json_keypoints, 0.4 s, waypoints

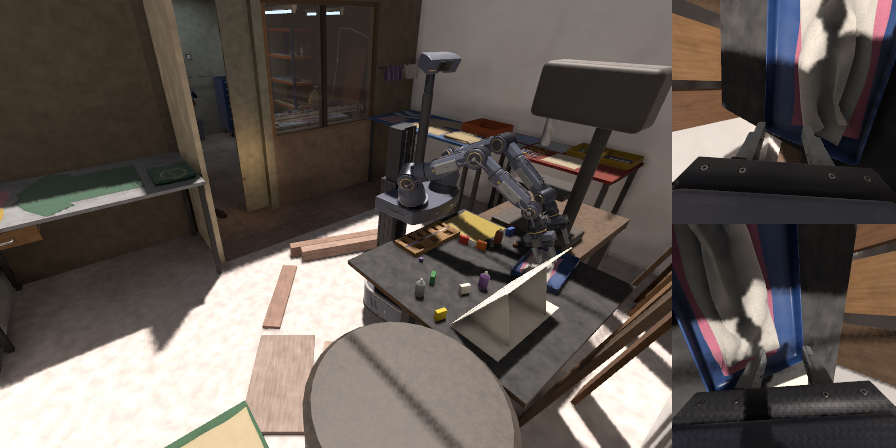R 731 -104 900, 51 0 -86, 86 1 51, 49. L 720 79 904, 53 0 -85, -85 -1 -53, 50. Base. Camera 989 -1538 1759, -64 58 -51, 67 74 0
{"right": {"points": [669.5, -104.8, 1002.8, 701.3, -104.4, 882.1, 760.7, -104.0, 917.6]}, "left": {"points": [656.5, 78.1, 1005.9, 690.3, 78.2, 885.5, 749.6, 78.8, 922.5]}, "base": [0.0, 0.0, 0.000]}

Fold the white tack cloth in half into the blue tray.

{"right": {"points": [662.6, -121.1, 997.5, 683.8, -103.1, 876.4, 740.8, -119.5, 901.1]}, "left": {"points": [645.5, 75.1, 998.1, 666.6, 62.7, 876.2, 724.2, 77.8, 901.9]}, "base": [-0.1, -0.1, 0.000]}
